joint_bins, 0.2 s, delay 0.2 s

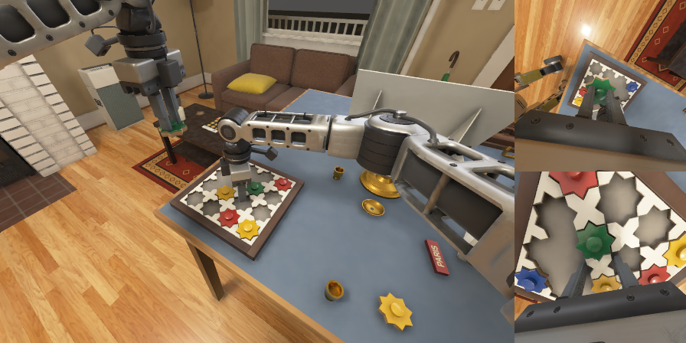R joints 80 13 -91 71 81 -84 -34, 507 -38 22, 0 0 -100, -100 -3 0, 50. L joints 103 19 -83 68 -83 104 111, 522 95 246, 0 0 -100, 87 -49 0, 20. Torso joints 363. Base. Camera 122 -15 443, 73 -13 -67, -18 -98 0

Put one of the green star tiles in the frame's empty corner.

138 136 130 140 136 121 131 117 115 134 123 143 121 115 136 0 129 128 128 128
